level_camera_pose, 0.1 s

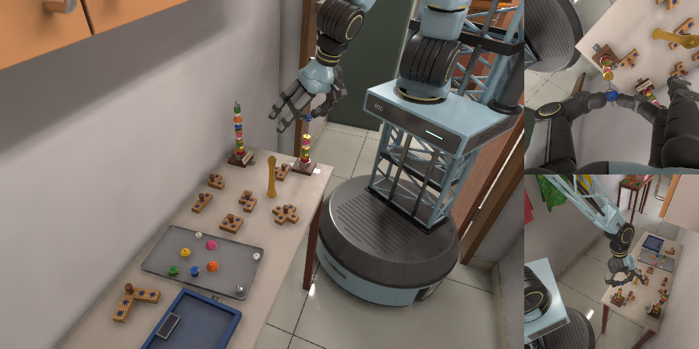R 127 475 846, -18 98 13, -91 -11 -40, 14, tips 0 -20 157, 30 100 174, 0 17 161, -30 98 175. Base. Camera 1357, -1 63 77, 100 1 0
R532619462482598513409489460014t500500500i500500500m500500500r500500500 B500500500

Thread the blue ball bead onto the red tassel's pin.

R532627462482598513409489460000t500504498m500493496r500497501
